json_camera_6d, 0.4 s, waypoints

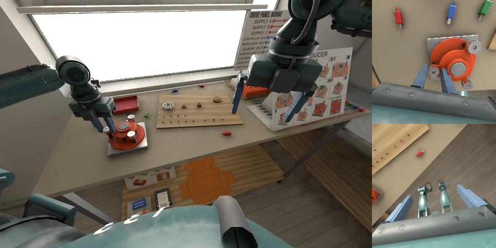R 181 -29 329, 0 73 68, 97 18 -19, 110. L -284 18 483, 0 73 68, 100 0 -1, 32. Base. Camera 422, 0 -73 -68
{"right": {"position": [0.181, -0.029, 0.329], "rotation": [0.260, -0.659, 0.705, 0.965, 0.178, -0.190], "gripper": 0.110}, "left": {"position": [-0.284, 0.018, 0.483], "rotation": [0.009, -0.682, 0.731, 1.000, 0.004, -0.008], "gripper": 0.032}, "base": [0.000, 0.000, 0.000]}

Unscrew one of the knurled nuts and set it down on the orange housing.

{"right": {"position": [0.181, -0.029, 0.329], "rotation": [0.261, -0.659, 0.705, 0.965, 0.178, -0.190], "gripper": 0.110}, "left": {"position": [-0.284, 0.018, 0.483], "rotation": [0.292, -0.658, 0.694, 0.957, 0.199, -0.213], "gripper": 0.020}, "base": [0.000, 0.000, 0.000]}
